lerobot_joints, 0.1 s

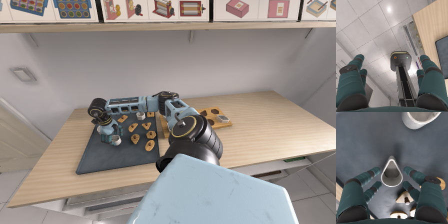R joints 52 58 -56 94 -109 91 -65, 489 -327 45, 0 0 -100, 8 -100 0, 48, tips 18 -32 131, 19 32 131, -19 32 131, -19 -32 131. L joints 120 31 -106 71 -66 98 -52, 545 190 312, 0 0 -100, 0 -100 0, 112, tips 19 66 131, 19 -66 131, -19 -66 131, -19 66 131. Torso joints 731. Base. Head -70 42. Camera 82 -80 578, 25 -70 -67, -94 -34 0
{"right_j1.pos": 51.6, "right_j2.pos": 57.9, "right_j3.pos": -56.1, "right_j4.pos": 94.1, "right_j5.pos": -109.2, "right_j6.pos": 91.2, "right_j7.pos": -64.6, "right_grip.pos": 43, "right_thumb_x.pos": 18.1, "right_thumb_y.pos": -32.0, "right_thumb_z.pos": 130.8, "right_index_x.pos": 18.6, "right_index_y.pos": 31.9, "right_index_z.pos": 130.8, "right_middle_x.pos": -18.6, "right_middle_y.pos": 31.9, "right_middle_z.pos": 130.8, "right_ring_x.pos": -18.6, "right_ring_y.pos": -32.0, "right_ring_z.pos": 130.9, "left_j1.pos": 120.1, "left_j2.pos": 30.9, "left_j3.pos": -106.4, "left_j4.pos": 70.6, "left_j5.pos": -65.9, "left_j6.pos": 98.4, "left_j7.pos": -52.2, "left_grip.pos": 100, "left_thumb_x.pos": 18.6, "left_thumb_y.pos": 66.1, "left_thumb_z.pos": 131.0, "left_index_x.pos": 18.6, "left_index_y.pos": -66.1, "left_index_z.pos": 131.0, "left_middle_x.pos": -18.6, "left_middle_y.pos": -66.1, "left_middle_z.pos": 131.0, "left_ring_x.pos": -18.6, "left_ring_y.pos": 66.1, "left_ring_z.pos": 131.0, "t1.pos": 731.2, "forward.pos": 0.0, "left.pos": 0.0, "turn_left.pos": 0.0, "pan.pos": -70.2, "tilt.pos": 42.0}

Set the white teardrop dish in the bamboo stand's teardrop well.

{"right_j1.pos": 50.9, "right_j2.pos": 57.8, "right_j3.pos": -56.5, "right_j4.pos": 93.8, "right_j5.pos": -109.8, "right_j6.pos": 90.1, "right_j7.pos": -64.8, "right_grip.pos": 43, "right_thumb_x.pos": 18.1, "right_thumb_y.pos": -32.1, "right_thumb_z.pos": 130.8, "right_index_x.pos": 18.6, "right_index_y.pos": 32.2, "right_index_z.pos": 130.8, "right_middle_x.pos": -18.6, "right_middle_y.pos": 32.2, "right_middle_z.pos": 130.8, "right_ring_x.pos": -18.6, "right_ring_y.pos": -32.7, "right_ring_z.pos": 131.0, "left_j1.pos": 120.2, "left_j2.pos": 31.0, "left_j3.pos": -106.4, "left_j4.pos": 70.6, "left_j5.pos": -65.9, "left_j6.pos": 98.4, "left_j7.pos": -52.2, "left_grip.pos": 100, "left_thumb_x.pos": 18.6, "left_thumb_y.pos": 66.1, "left_thumb_z.pos": 131.0, "left_index_x.pos": 18.6, "left_index_y.pos": -66.1, "left_index_z.pos": 131.0, "left_middle_x.pos": -18.6, "left_middle_y.pos": -66.1, "left_middle_z.pos": 131.0, "left_ring_x.pos": -18.6, "left_ring_y.pos": 66.1, "left_ring_z.pos": 131.0, "t1.pos": 731.2, "forward.pos": 0.1, "left.pos": 0.1, "turn_left.pos": 0.0, "pan.pos": -70.2, "tilt.pos": 42.0}
